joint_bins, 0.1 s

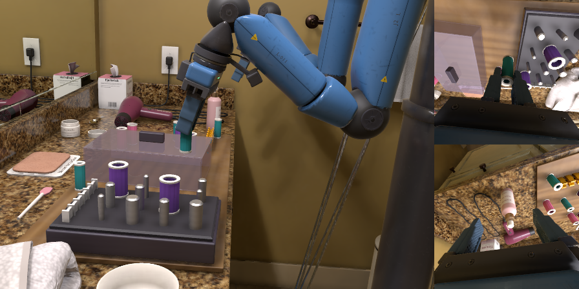R joints 49 -3 133 17 -112 -34, 355 -440 196, 39 -4 -92, 10 99 0, 94. L joints 7 -1 130 5 -112 -12, 448 241 189, 30 -5 -95, 14 99 -1, 23. Torso joints 795. Base. Camera 356 1045 399, 4 -96 -29, -100 -6 6

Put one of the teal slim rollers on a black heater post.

128 128 128 128 128 128 255 138 130 124 130 131 125 40 128 128 128 128
